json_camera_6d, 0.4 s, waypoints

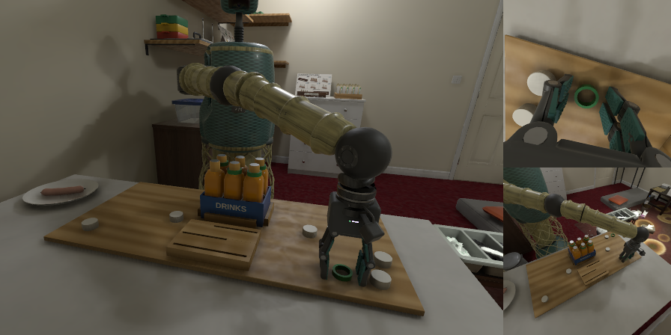R 178 195 504, -3 95 32, -97 -10 22, 56. Camera 373, 3 -95 -32
{"arm": {"position": [0.178, 0.195, 0.504], "rotation": [-0.239, 0.307, -0.921, -0.971, -0.102, 0.218], "gripper": 0.056}}

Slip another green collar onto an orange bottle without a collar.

{"arm": {"position": [0.179, 0.195, 0.504], "rotation": [-0.238, 0.306, -0.922, -0.971, -0.101, 0.217], "gripper": 0.013}}
